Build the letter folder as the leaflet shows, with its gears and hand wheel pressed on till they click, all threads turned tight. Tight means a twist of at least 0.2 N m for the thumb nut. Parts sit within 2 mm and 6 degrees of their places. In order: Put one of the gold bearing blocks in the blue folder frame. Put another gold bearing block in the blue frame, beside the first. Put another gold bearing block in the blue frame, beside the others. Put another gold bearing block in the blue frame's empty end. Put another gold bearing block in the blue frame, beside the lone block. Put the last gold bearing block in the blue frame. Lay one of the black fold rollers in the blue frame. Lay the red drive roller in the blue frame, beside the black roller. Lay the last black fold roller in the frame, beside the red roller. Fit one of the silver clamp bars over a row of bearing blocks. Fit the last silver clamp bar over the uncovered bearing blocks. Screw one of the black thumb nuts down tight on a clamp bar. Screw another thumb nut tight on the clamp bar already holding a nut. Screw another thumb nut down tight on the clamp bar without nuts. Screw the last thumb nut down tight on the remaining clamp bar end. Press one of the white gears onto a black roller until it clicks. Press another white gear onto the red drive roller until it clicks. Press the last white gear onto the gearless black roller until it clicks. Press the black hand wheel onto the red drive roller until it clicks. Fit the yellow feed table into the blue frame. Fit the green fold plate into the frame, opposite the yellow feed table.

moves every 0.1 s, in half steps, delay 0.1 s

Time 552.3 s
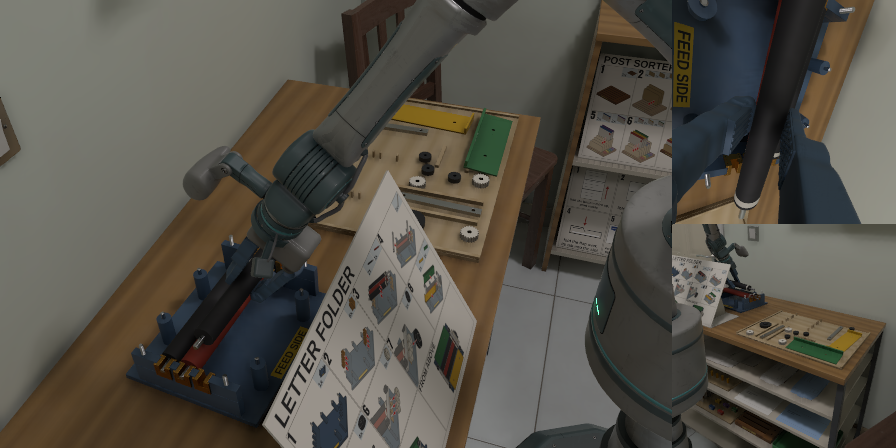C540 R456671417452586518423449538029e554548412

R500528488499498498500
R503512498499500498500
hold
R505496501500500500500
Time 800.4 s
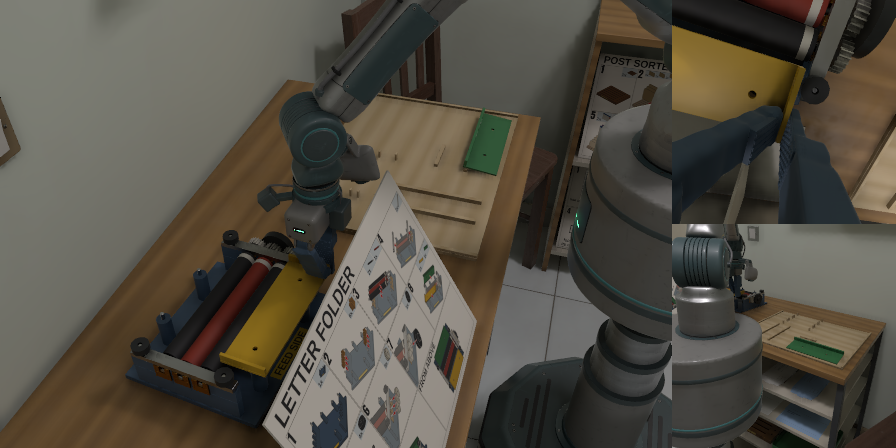C540 R488680431501600500542499591004e558554449

R503518501
R503508501
hold
hold
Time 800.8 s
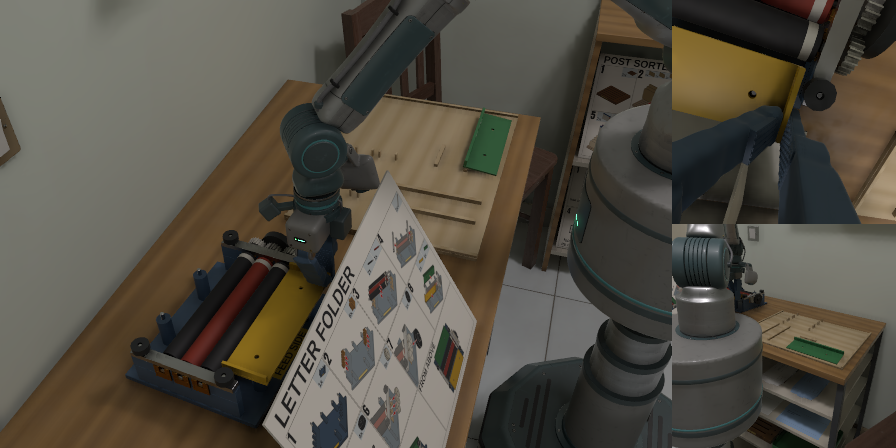C540 R488683431501600500542499591004e557555449

R503502501500500500500
R500510500
R500514500
R501512502
hold
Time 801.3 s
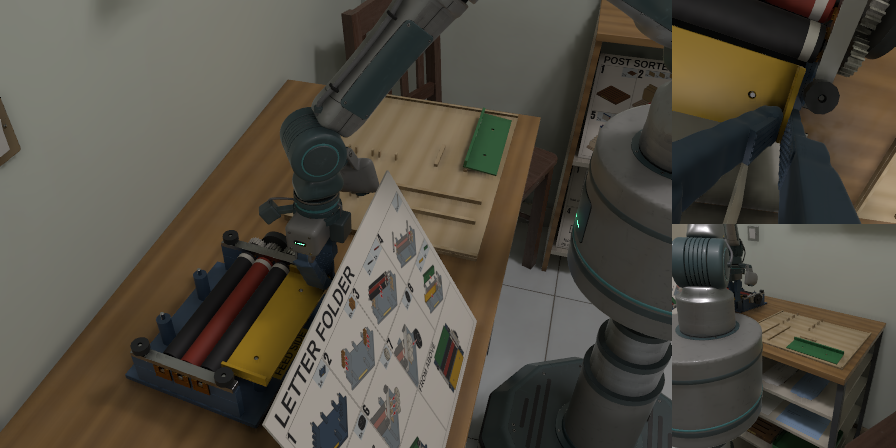C540 R488686431502600501542499591004e556557449

hold
R503496501
R502496499500500500500
hold
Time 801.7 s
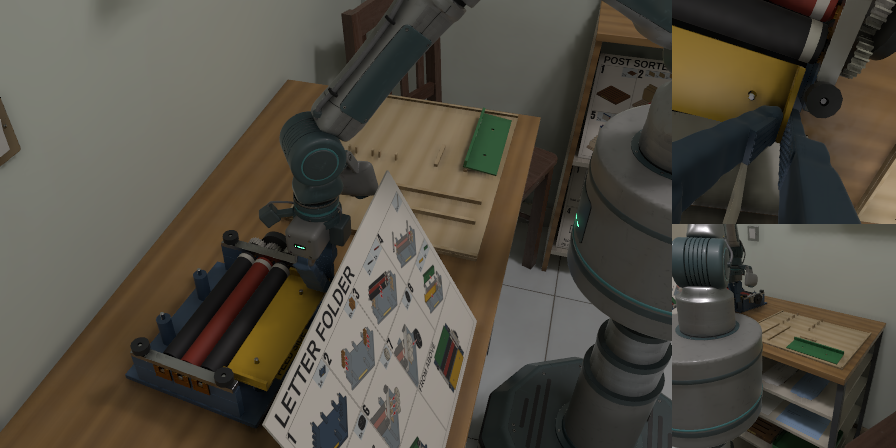C540 R488686431502600501542499591004e555557449

hold
R503498501500500500510
R503498501500500500506
hold
hold
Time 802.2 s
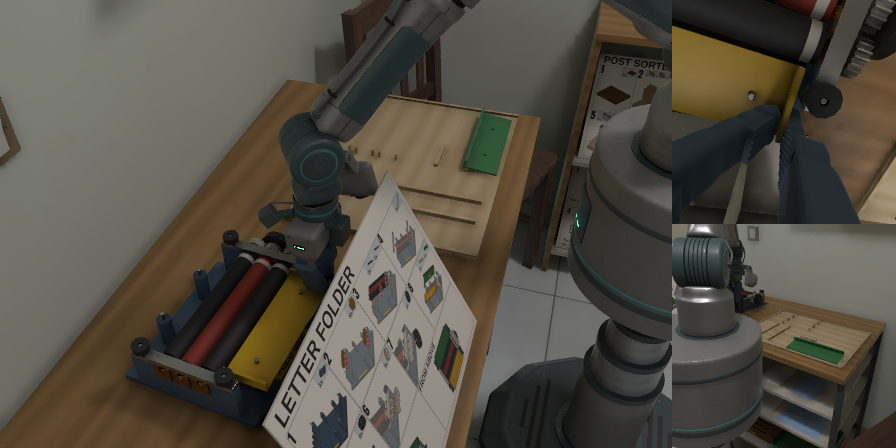C540 R488686431502600501542498591012e555558448

hold
R502498499
R502494499
R503488501
R503474501
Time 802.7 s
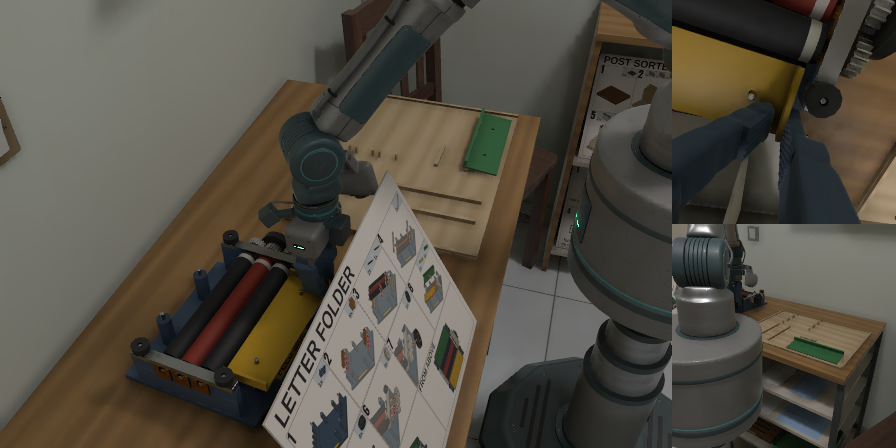C540 R488686431502600501542498591012e556557449

R503460503
R503450503
R503448503
R503458501
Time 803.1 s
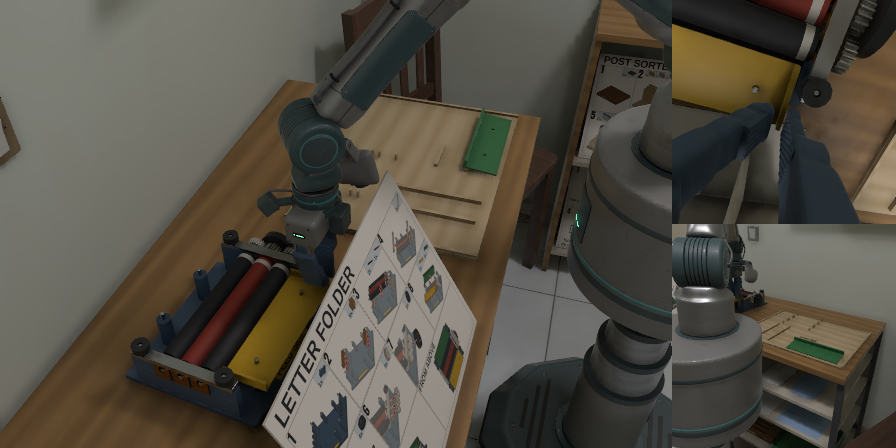C540 R488679431502600501542498591012e559552449

hold
hold
hold
hold
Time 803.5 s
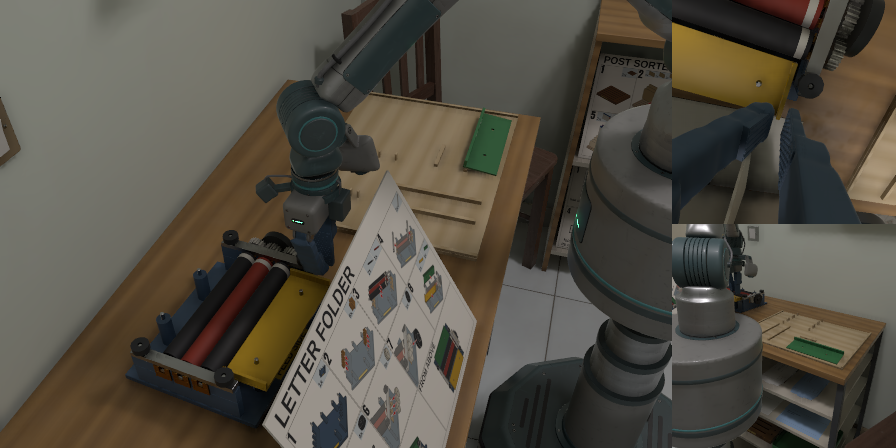C540 R488675431502600501542498591012e560551450

R511484519503506501540
R519472542505512502540
R533472575511520504540
R547484600515528503540
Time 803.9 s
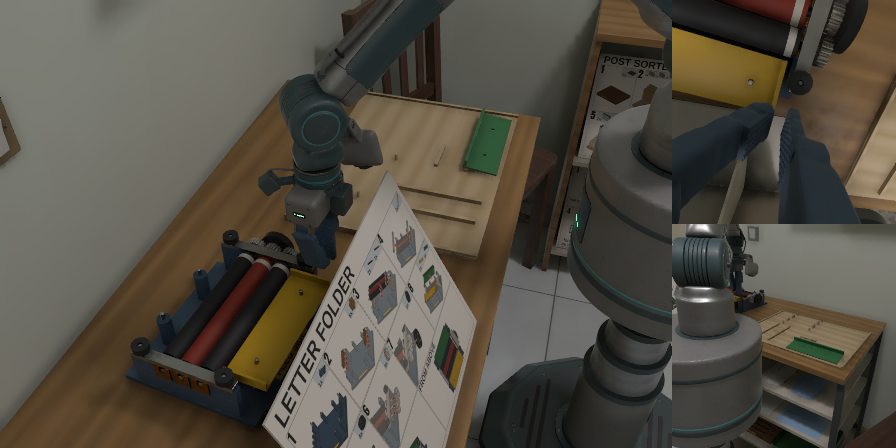C540 R490673434501600503545497589013e562549451

R555494618518534504540
R560496626519536504522
R560498628520536503500
R561496627521536503500
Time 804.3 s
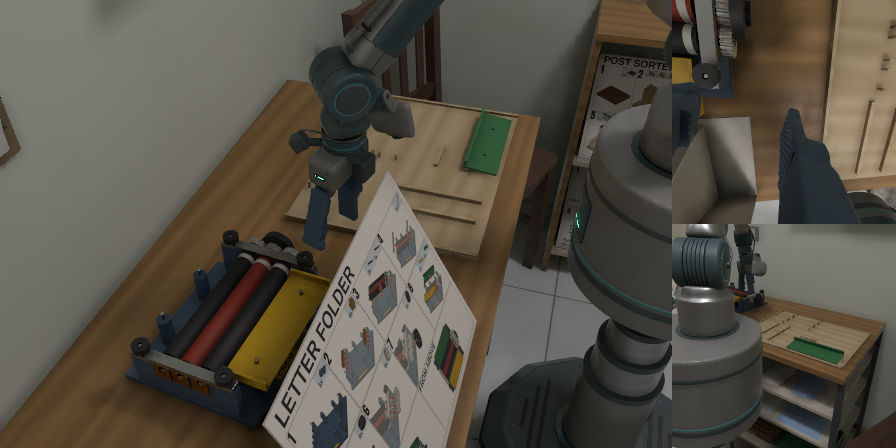C540 R499671457501599513564489576075e567541459

R562496627523536503500
R564496626523536505500
R568498623521536506500
R572498621520536507500
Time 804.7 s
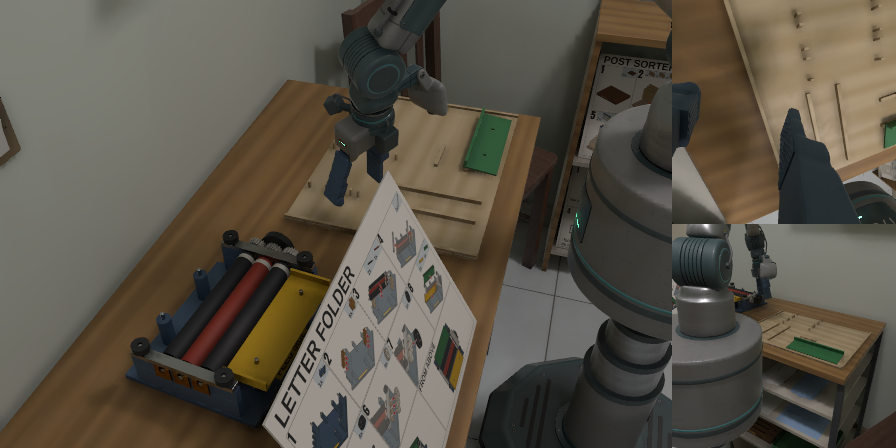C540 R513671485503596528583482553075e573535470

R576496618521534508500
R578496618522534509500
R581496613522532510500
R584496611522532510500
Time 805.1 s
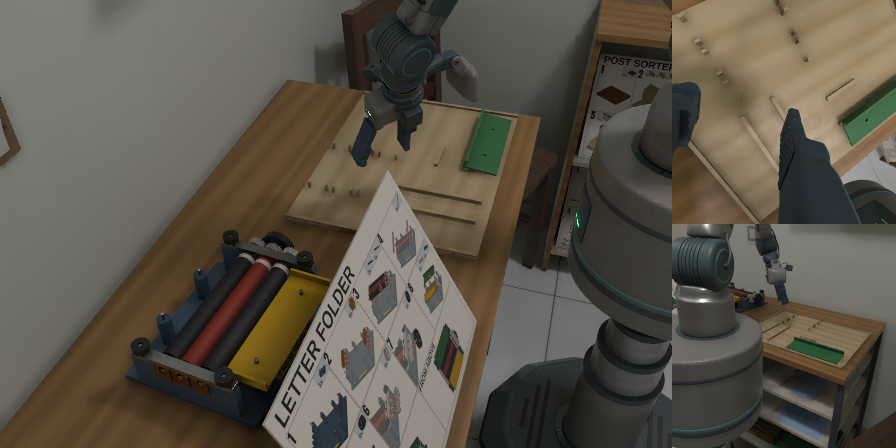C540 R526671506505592538593481532075e576533476

R587496609522532511500
R590498608522532512500
R592498605522530512500
R593496603522530513500
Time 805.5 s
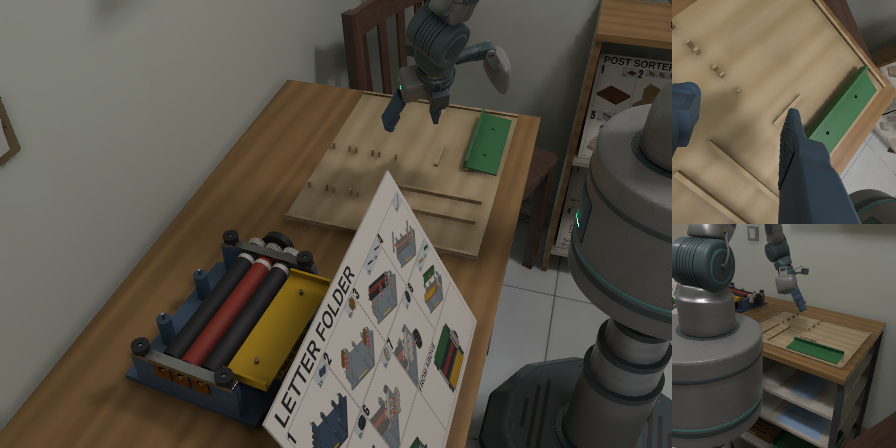C540 R543671528508587549599486508075e581530485

R595496601521528514500
R596496600522528514500
R598496600523528515500
R596496599521528514500
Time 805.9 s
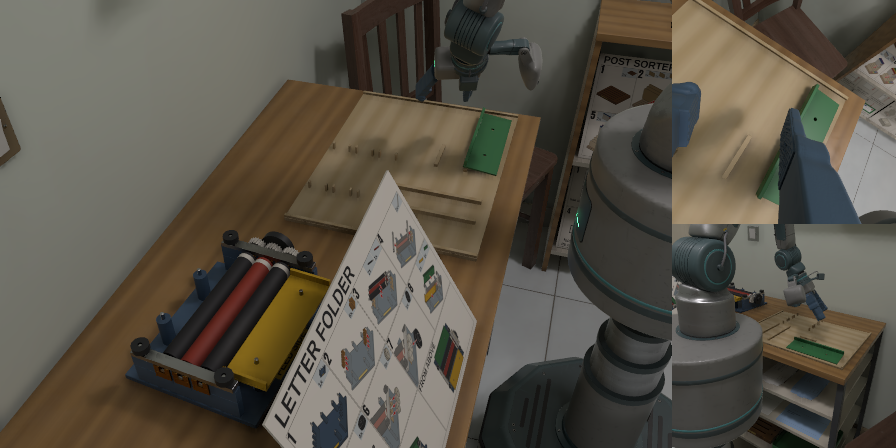C540 R561670549510580559599497487075e586530496

R590498593520528513500
R580498582519526512500
R562496563515520510500
R544496544511512507500
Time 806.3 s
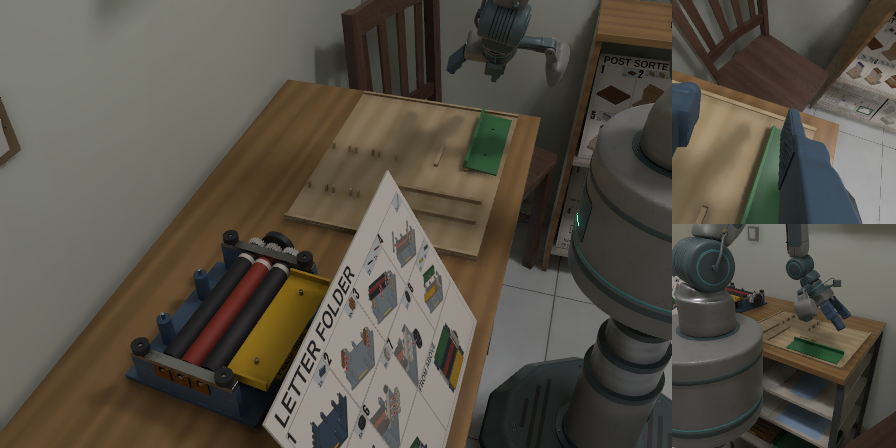C540 R579670568514573566595509470075e590532508

R523496523508506503500
hold
R501498497
hold
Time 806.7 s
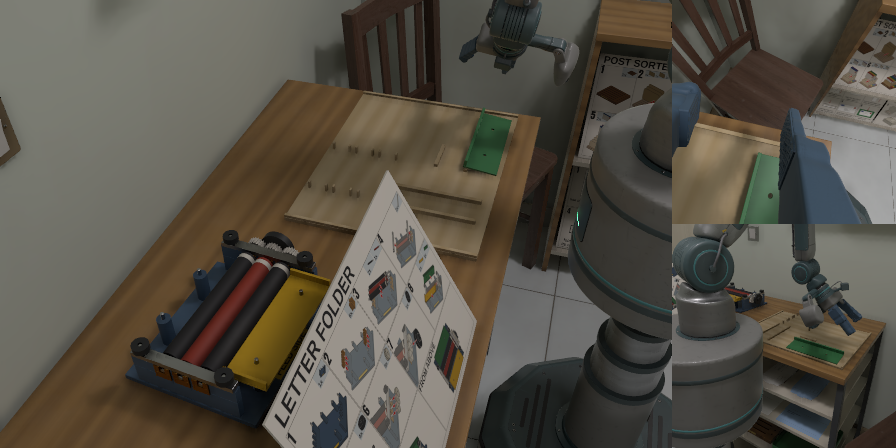C540 R585670574516570569593514465075e592533513

hold
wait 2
R500498496
hold
hold
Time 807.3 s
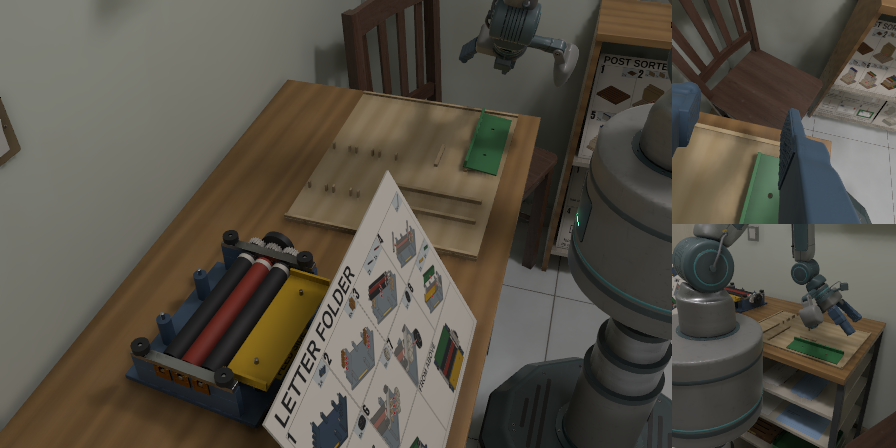C540 R585670574516570570593514465075e592533513

hold
hold
B500506500
B500517500
B499531500
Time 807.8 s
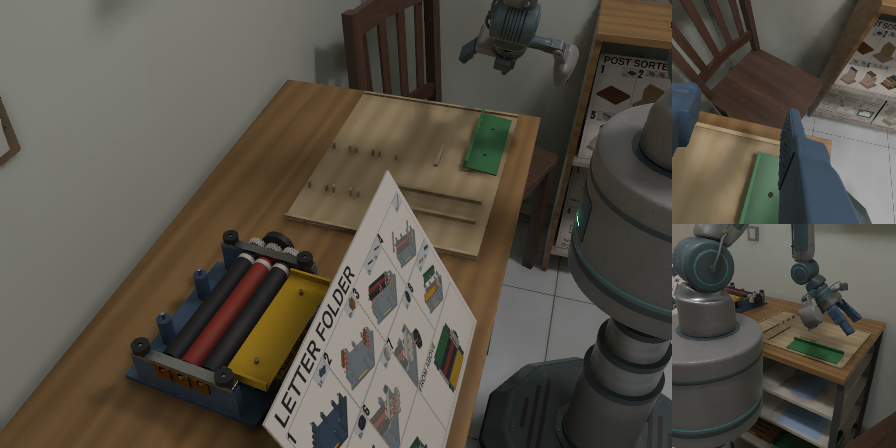C540 R584670573516570569593514465075e591533510

B499543500
B499553500
B499561500
R502498499 B499567500
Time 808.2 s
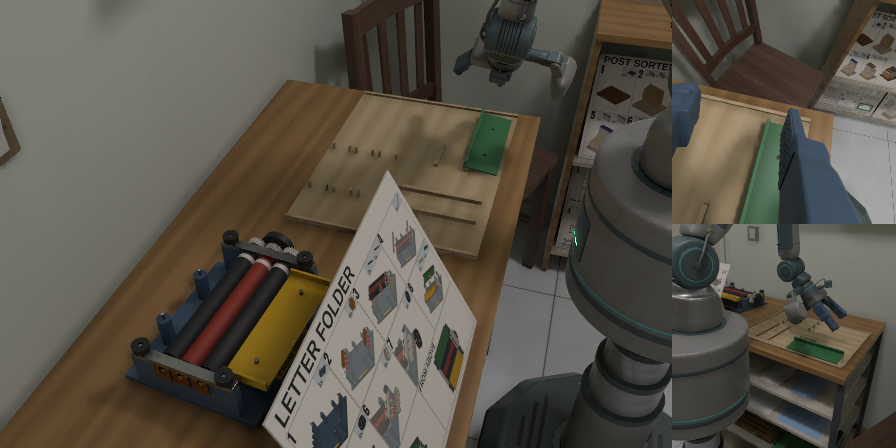C540 R579670558516570570593514465075e586533497

B498570500
B498570500
B499566500
B499560499
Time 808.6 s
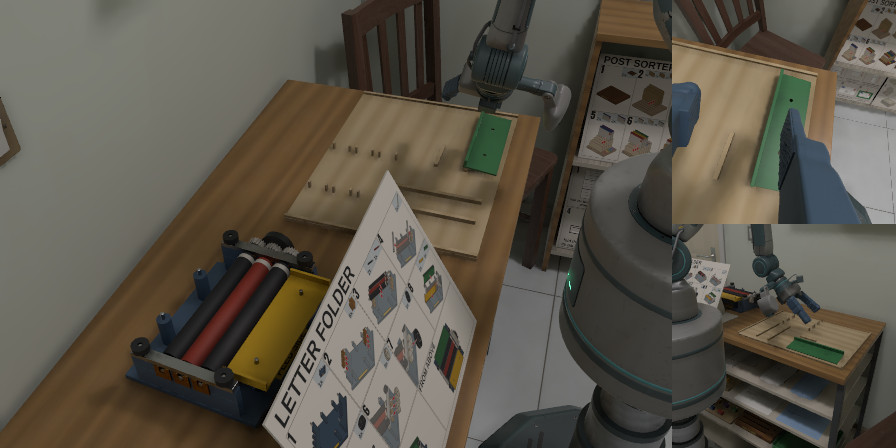C540 R569670533516570570593514465075e577533472

B499552499
B499543500
B499531501
B500517500
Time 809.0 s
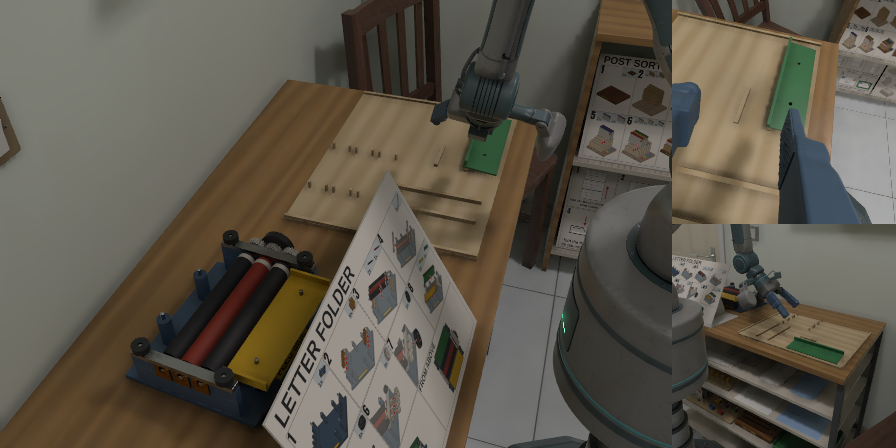C540 R561670511516570570593514465075e568533449

hold
hold
hold
hold
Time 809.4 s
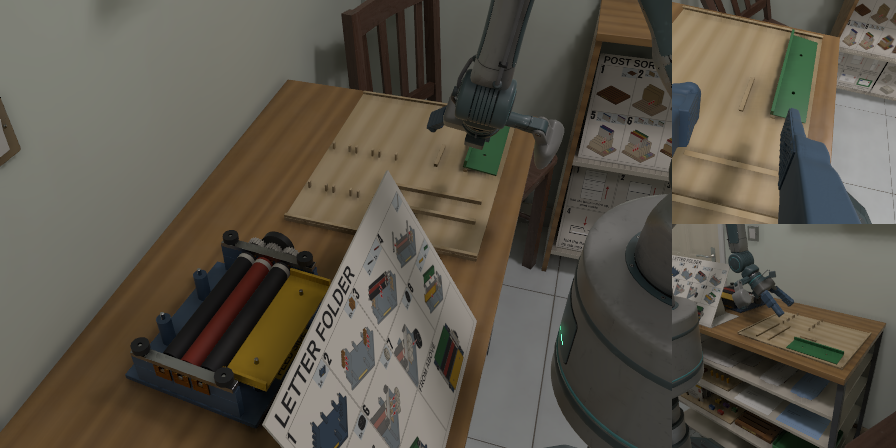C540 R560670509516570570592514465075e567533448

hold
R513498514
R528500536
R547514562
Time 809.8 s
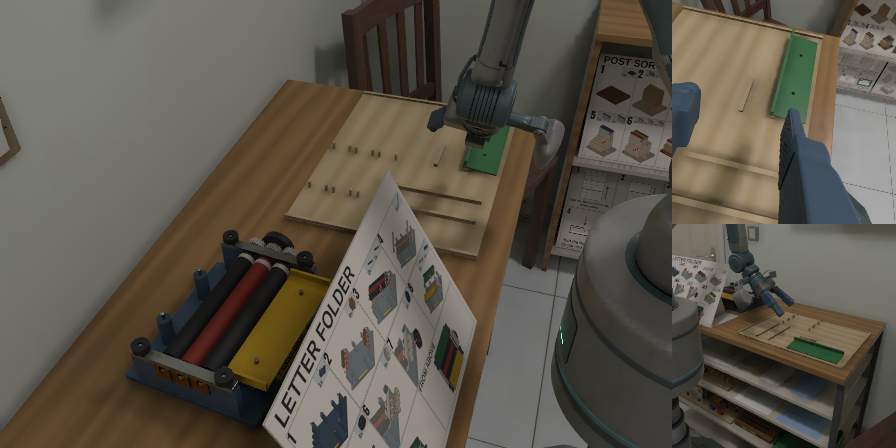C540 R562670511516570570592514465075e569533450

R556530578
R564544589
R565548593
R564548590
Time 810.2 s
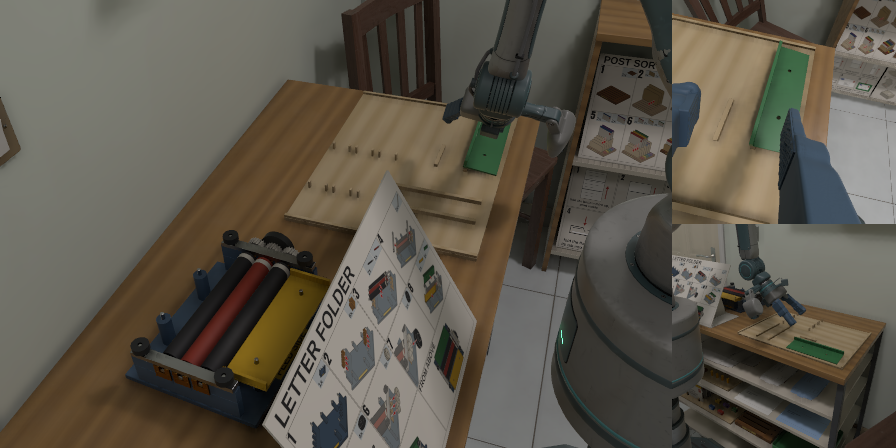C540 R573677528516570569593514465075e576541466

R556544578
R541538554
R525532530
R510518511
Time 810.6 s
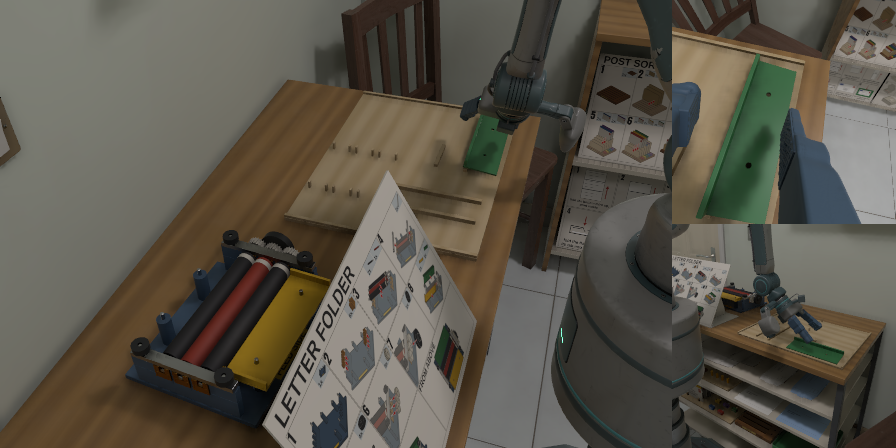C540 R583686542516570569593514465075e582549478

hold
R501498497
hold
hold
hold
